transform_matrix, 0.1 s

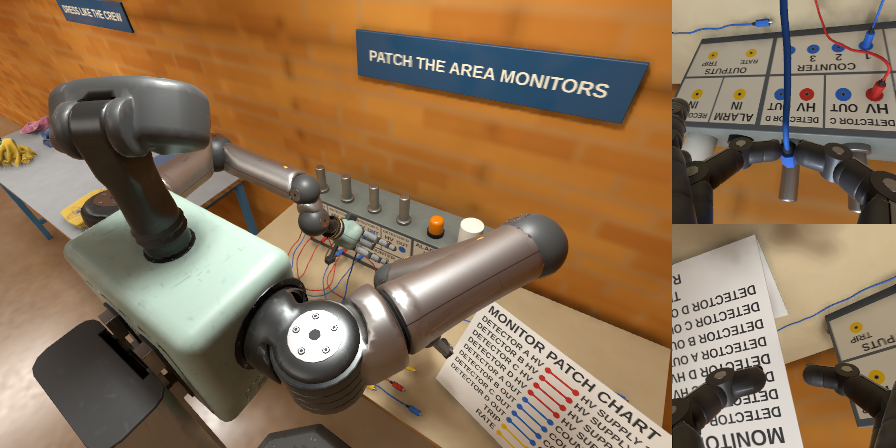R 439 -268 203, 53 -25 -81, 50 87 6, 26, tips 0 -23 129, 23 100 132, 0 21 130, -23 103 129. L 546 16 300, 64 -22 -74, 25 97 -7, 8, tips 0 17 131, 23 -81 144, 0 -9 132, -23 -85 142. Base. Camera -75 -415 1071, 55 48 -68, 59 -80 -9
right matrix: -0.690 0.498 0.526 0.439 0.435 0.865 -0.249 -0.268 -0.579 0.057 -0.813 0.203; gripper: 0.026; thumb: 0.000 -0.023 0.129; index: 0.023 0.100 0.132; middle: 0.000 0.021 0.130; ring: -0.023 0.103 0.129
left matrix: -0.728 0.251 0.638 0.546 0.139 0.965 -0.221 0.016 -0.671 -0.073 -0.738 0.300; gripper: 0.008; thumb: 0.000 0.017 0.131; index: 0.023 -0.081 0.144; middle: 0.000 -0.009 0.132; ring: -0.023 -0.085 0.142
base: 0.000 0.000 0.000

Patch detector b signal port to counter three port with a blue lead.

right matrix: -0.690 0.498 0.526 0.439 0.435 0.865 -0.248 -0.268 -0.578 0.057 -0.814 0.203; thumb: 0.000 -0.022 0.129; index: 0.023 0.102 0.129; ring: -0.023 0.102 0.129
left matrix: -0.711 0.245 0.660 0.547 0.128 0.967 -0.221 0.024 -0.692 -0.072 -0.719 0.348; gripper: 0.000; thumb: 0.000 -0.004 0.116; index: 0.023 -0.080 0.145; middle: 0.000 0.021 0.107; ring: -0.023 -0.088 0.141
